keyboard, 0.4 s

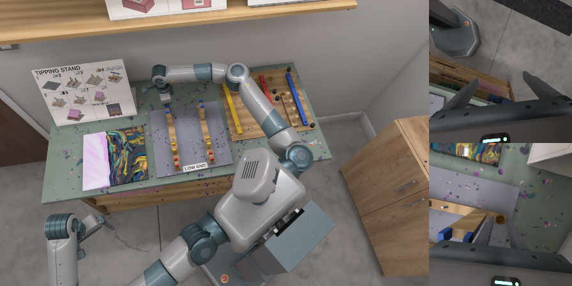R -226 1164 807, 0 100 0, -28 0 96, 38. L -432 1065 145, 0 100 0, -77 0 -63, 128. Base. Camera 1228, 1 89 46, 100 -1 0

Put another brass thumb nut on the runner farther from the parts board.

R> d55 r8 w46 q11
